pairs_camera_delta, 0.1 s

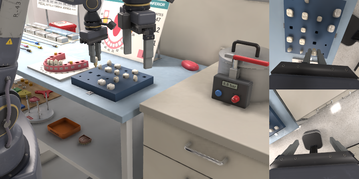R 6 -86 799, 0 90 43, 42 39 -82, 110. L -156 -124 1241, 1 91 42, -59 35 -73, 20. Base. Camera 511, -1 -91 -42

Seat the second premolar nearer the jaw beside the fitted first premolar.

R: position x=+0 y=+0 z=+0 | L: position x=-43 y=-38 z=+16 rotation rx=-0.1 ry=-16.3 rz=-7.5 grip=-20 | base forward=+0 left=+0 turn_left=+0.0
